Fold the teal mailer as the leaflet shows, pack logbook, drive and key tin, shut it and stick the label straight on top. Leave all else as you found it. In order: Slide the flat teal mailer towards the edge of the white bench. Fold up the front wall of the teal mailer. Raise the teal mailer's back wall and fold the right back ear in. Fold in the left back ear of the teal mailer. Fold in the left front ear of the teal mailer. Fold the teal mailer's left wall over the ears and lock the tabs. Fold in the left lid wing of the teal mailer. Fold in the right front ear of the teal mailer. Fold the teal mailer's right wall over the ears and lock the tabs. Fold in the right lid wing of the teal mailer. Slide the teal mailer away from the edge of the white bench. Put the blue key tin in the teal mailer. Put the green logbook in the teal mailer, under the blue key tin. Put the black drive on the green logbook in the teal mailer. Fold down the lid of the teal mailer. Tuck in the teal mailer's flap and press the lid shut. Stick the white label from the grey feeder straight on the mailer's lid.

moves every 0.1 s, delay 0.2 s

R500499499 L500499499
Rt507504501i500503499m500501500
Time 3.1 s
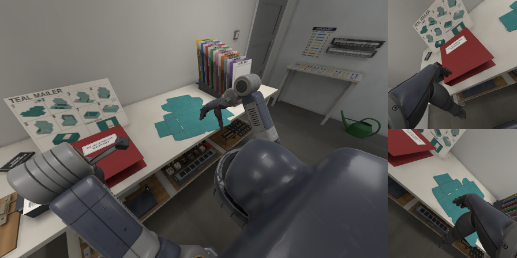C540 R520596373500600500425500566096t515488623i521606624m504606625r487607622l472604602e575601319 L429598299500600500575500434096t515512623i521394624m504394625r487393622l472396602e494600252 E451540

Rt537527501i501509496m500509499r500504499
Rt557557487i503525486m500522495r499513495l497504497 L500500498
R500499498t548581466i505530479m500538483r497528485l494509493
Rt508585454i504527478m500534480r496530480l490516486
Rt485558465i503515485m501520484r496520485l491516485
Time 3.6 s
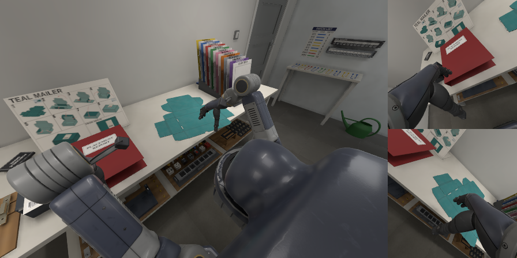C540 R520596373500600500425500566080t566528618i523622616m504624622r487616618l470606602e575601319 L429598299500600500575500434096t515512623i521394624m504394625r487393622l472396602e494600252 E451540

Rt480528484m501508492r498509491l494510489
Rt489509496r499504495
Rt492504499l499503496
Rl499503497 L500499499
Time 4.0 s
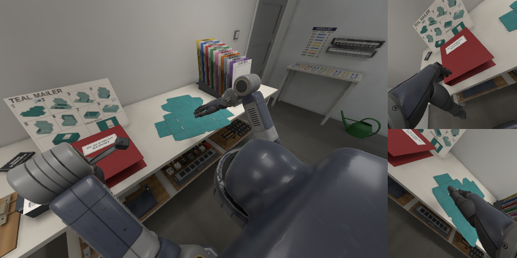C540 R520596373500600500425500566031t561600577i526640601m505652603r483643600l461620589e575601319 L429598299500600500575500434096t515512623i521394624m504394625r487393622l472396602e494600252 E451540

Rt497502498 L499497500501500500500
Rl499502497 L497494502502501501500
L494491503503501502500e492502504
Rl500500499 L492488505505501503500e488503506
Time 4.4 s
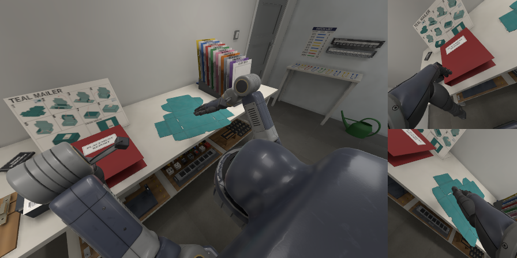C540 R520596373500600500425500566028t555604575i527640601m505653602r482644597l460623586e575601319 L428597300500600500575500434096t515512623i521394624m504394625r487393622l472396602e494599252 E451540

L490485506506502503500e486502508
L488481507506503504500e483501509
L486478508507503505500e479501510
L485476508507503506500e477502510
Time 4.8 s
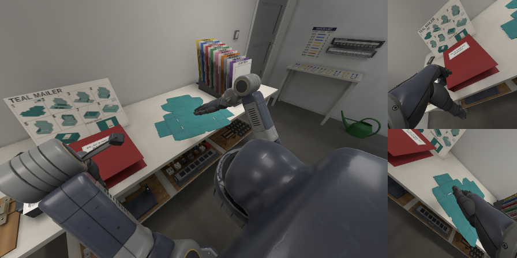C540 R520596373500600500425500566028t555604574i527640601m505653602r482644597l460623585e575601319 L424591303496600508573508432096t515512623i521394624m504394625r487393622l472396602e487600256 E451540

L484474508507504507500e472502511
L483471508508505509500e470502510
Ri500503496 L483470507508506510500e468503509
L483469506507506511500e464501508
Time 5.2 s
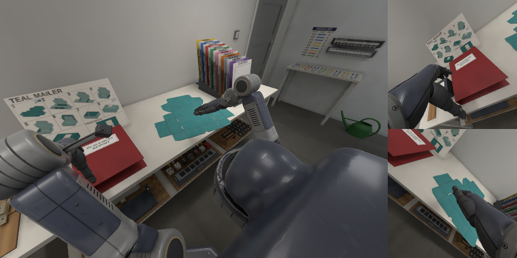C540 R520596373500600500425500566028t555604574i527640601m505653602r482644597l460623585e575601319 L417581308486597518568523430096t515512623i521394624m504394625r487393622l472396602e476601260 E451540

L483470505505506512500e460501506
L484472504504507514500e458504502
L486475504502508515500e456504500
L487479503500508515500e454502497
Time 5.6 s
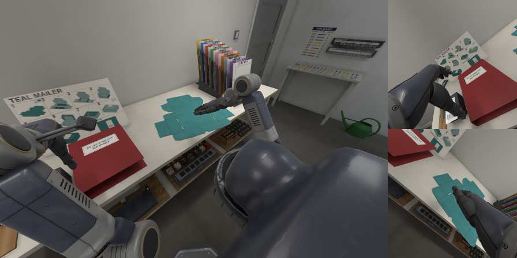C540 R520596373500600500425500566028t555604574i526640601m505653602r482644597l460623585e575601319 L409567311471592528555540427096t515512623i521394624m504394625r487393622l472396602e458602263 E451540

L487484502498509515500e452502493
L488489501496509515500e451503488
L487495500494509514500e451501485
L486500499492508512500e451499481
